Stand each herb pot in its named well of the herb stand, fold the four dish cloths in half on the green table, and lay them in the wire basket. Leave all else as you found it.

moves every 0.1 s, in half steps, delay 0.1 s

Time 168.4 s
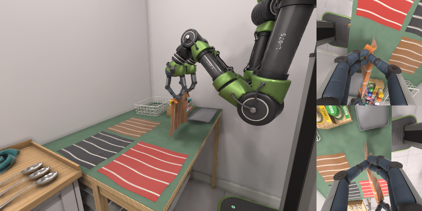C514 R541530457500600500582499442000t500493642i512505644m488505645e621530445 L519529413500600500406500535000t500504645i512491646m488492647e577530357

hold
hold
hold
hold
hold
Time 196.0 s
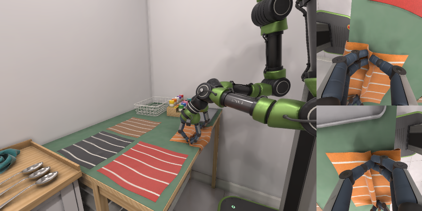C514 R557581447500600500584500445000t500503641i512512644m488511645e657529447 L533581405500600500407500538000t500508642i512490644m488492645e599528328

R500472500 L502474499i500507498
R500470500i500495498 L502470499t500492496i500507497m500510496
R500468500m500491497 L500466500i500508497
R497458502 L495456503
R493444504 L490444504t500492497
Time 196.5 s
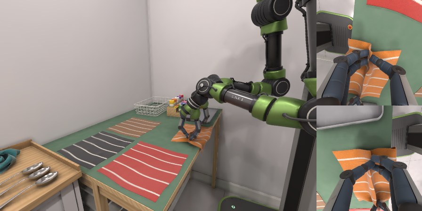C514 R556575447500600500584500445000t500504641i512511644m488510645e656529447 L533576405500600500407500538000t500508642i512491645m488492645e599528328

R489432505t500507496 L487432506
R487424506 L487424506
R485420507i500495498 L486420509t500491496
R486420509 L486420509
R486422509 L486420509
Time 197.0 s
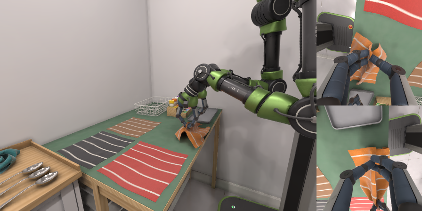C514 R554561448500600500584500445000t500504641i512511644m488509645e651530446 L531561407500600500407500538000t500508642i512491645m488492645e596529332

R488426507t500506496 L487426506
R489438505 L489438505
R493456504 L493456504
R497474502t500501500i500499500m500496499 L498474501
R500488500t500494503i500504502m500501501
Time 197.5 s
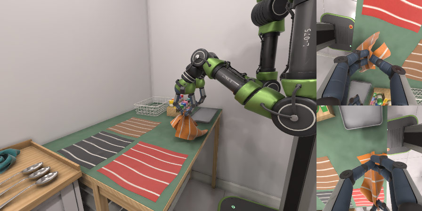C514 R551548449500600500584500445000t500504641i512511644m488509645e643531445 L528548408500600500407500538000t500508642i512491645m488492645e591530339

Rt500491504i500502502m500500501 L502496499
Ri500499502m500497501
hold
Rt500498501i500496500m500496500
Ri500495500m500496500
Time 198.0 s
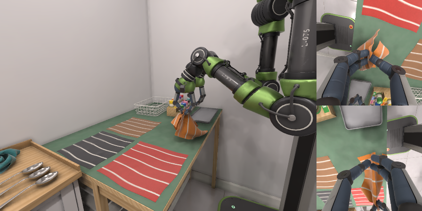C514 R551547449500600500584500445000t500495645i512512647m488508647e642531445 L528547408500600500407500538000t500508642i512491645m488492645e591531340

Ri500495500
Ri500495500
Rt500501500i500499500
Rt500507497i500496498m500494497
Rt500513494i500492496m500489495
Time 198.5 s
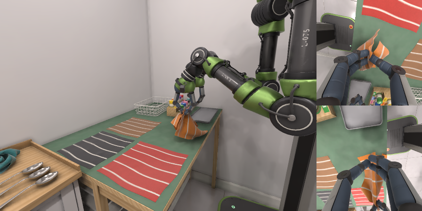C514 R551547449500600500584500445000t500495645i512507647m488505647e642531445 L528547408500600500407500538000t500508642i512491645m488492645e591531340

Rt500514492i500490495m500488494
Rt500508496i500495498m500492497
Rt500501500i500501500m500498499
Rt500500501
Rt500499500m500498499
Rt500500499m500498499
Ri500499500
Rt500501499
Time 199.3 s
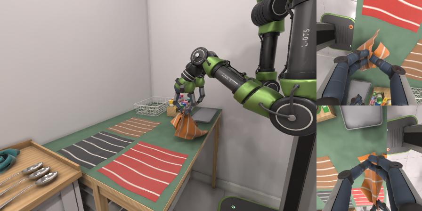C514 R551547450500600500584500445000t500496645i512506646m488504646e642531445 L528547408500600500407500538000t500508642i512491645m488492645e591531340

hold
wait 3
R501506494t500499500i500501500m500500499 L501504494
R501514490t500489501i500510501m500510501 L499510491
R502522485t500477502i500514501m500517501 L496520486
R502528480t500474501i500520501m500521501 L497524483
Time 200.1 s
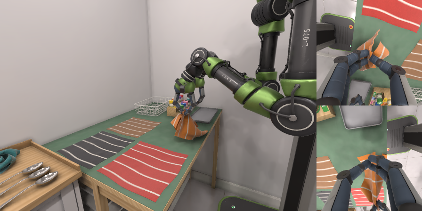C514 R551548449500600500584500445000t500494644i512508646m488506646e642531445 L528548408500600500407500538000t500508642i512491645m488492645e591530340

R501532478i500518500m500520500 L496526482
R501532478 L497528483
R502534480 L497528483
R502534480 L498528485500502500500
R502534480500502500500 L498526485500504500500
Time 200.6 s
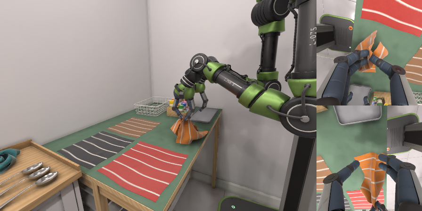C514 R551554445500600500584500445045t500468646i512530647m488530647e645530446 L526553404500600500407500538000t500508642i512491645m488492645e594530336

R502534480500504500500 L498526485
R500534481498506501500 L497526488500506500500
R501534483498506501500 L498528489501506502500
R501534483500506500500 L500528488501506502500
R501534483500506500500 L500526488501506502500
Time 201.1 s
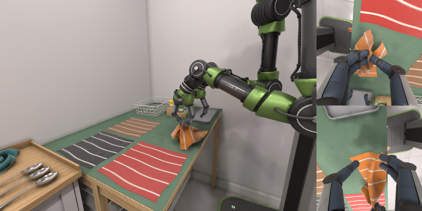C514 R550562441500600500582500443046t500468646i512531647m488531647e646530447 L525559402500600500409500541000t500508642i512491645m488492645e597529334

R499530484500506500500 L501522490
R500526486 L500520493500504500500
hold
R501508497501502502500 L501506497
hold
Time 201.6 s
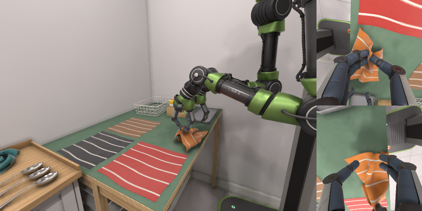C514 R550568438501600500580499440046t500468646i512531647m488531647e646530447 L525564400500600500410500544000t500508642i512491645m488492645e600529332

hold
R502498499
hold
R501500497
R499506494501498502500
R497514488
R494520483502496503500
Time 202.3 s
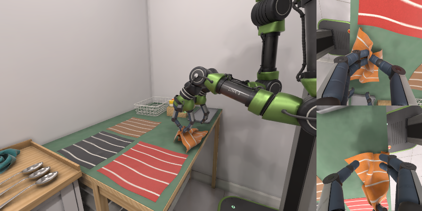C514 R550569438500600500580500440046t500468646i512531647m488531647e646530447 L525564400500600500410500544000t500508642i512491645m488492645e600529332

R492524479503496505500
R489524479503496508500
R491524482501496506500
R494524487
R497524492501498502500
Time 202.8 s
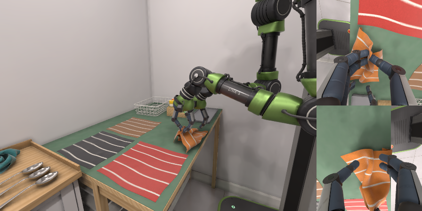C514 R548573434496600502581504442046t500468646i512531647m488531647e646530448 L525564400500600500410500544000t500508642i512491645m488492645e600529332

R500522496
R501522497
R502522499
R502522499
R502518499
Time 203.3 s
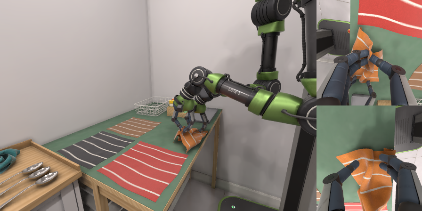C514 R547579433496600502582505443046t500468646i512531647m488531647e646530448 L525564400500600500410500544000t500508642i512491645m488492645e600529332

R502514499
R502508499
hold
hold
Rt500504500i500496500m500496500
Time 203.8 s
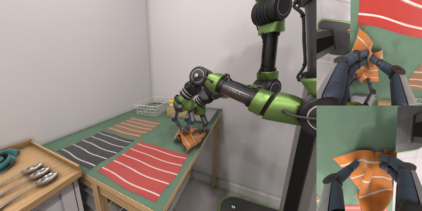C514 R547581433496600502582505443045t500468646i512530646m488531646e646530448 L525564400500600500410500544000t500508642i512491645m488492645e600529332

Rt500505500
Rt500505500i500496500
Rt500505500i500496500m500496500
Rt500505500i500496500m500496500
Rt500505500i500496500
